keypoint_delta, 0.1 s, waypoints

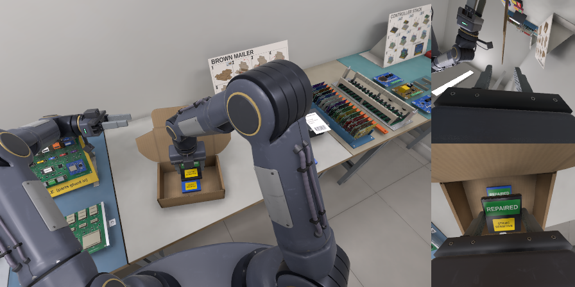R -87 628 378, 0 100 0, 99 0 16, 71. L -299 495 485, 99 0 16, -15 38 91, 44. Base. Head -10 52. Camera 1544, 0 79 62, 100 0 0

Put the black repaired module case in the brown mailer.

R493567500505500497492500504 L500500500501500500501500501 B500500500 E499500
